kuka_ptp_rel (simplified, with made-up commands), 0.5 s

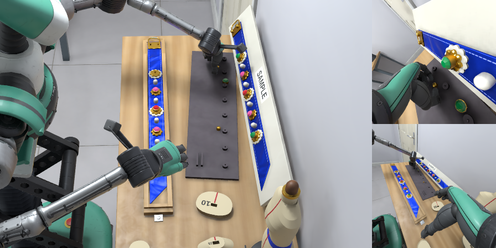R joints 74 97 -53 123 128 -61 -7, 391 -242 276, -21 37 -91, 80 60 6, 96, tips 15 -12 123, 21 106 124, 4 106 125, -13 107 122, -28 104 102. L joints 87 46 -100 67 51 -78 109, 614 416 9, 0 0 -100, -26 -97 0, 12, tips 17 -28 107, 17 -66 107, 6 -43 74, -10 -40 66, -22 -39 60. Torso joints 206. Base. Camera 394 -1116 1305, 6 70 -71, 100 -6 2

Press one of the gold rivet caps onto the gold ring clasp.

L: PTP_REL {A1 -0.09, A2 -0.12, A3 0.03, A4 -0.11, A5 -0.04, A6 0.03, A7 0.05}
L: GRIP(4.2)
L: SET_thumb({thumb_x 0.1, thumb_y -4.8, thumb_z 0.1})
L: SET_index({index_x 0.2, index_y 4.3, index_z 0.7})
